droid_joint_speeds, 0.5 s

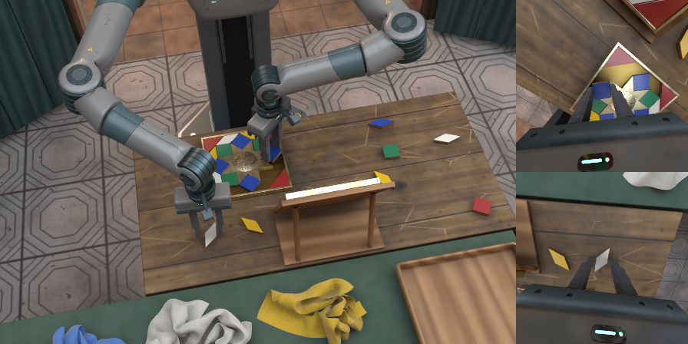R joints 86 28 -96 76 -92 81 -127, 713 -185 36, 0 0 -100, -8 -100 0, 45. L joints 88 19 -101 110 -96 80 -43, 510 12 45, 0 0 -100, 70 -71 0, 40. Torso joints 669. Base. Camera 1609 -151 1471, -59 7 -81, 18 98 -5

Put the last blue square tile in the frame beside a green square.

[0.00, 0.00, 0.00, 0.00, 0.00, 0.00, 0.00, 0.65, -0.03, 0.00, -0.02, -0.01, -0.04, -0.02, 0.00, 0.72, 0.000, 0.000, 0.000, 0.000]
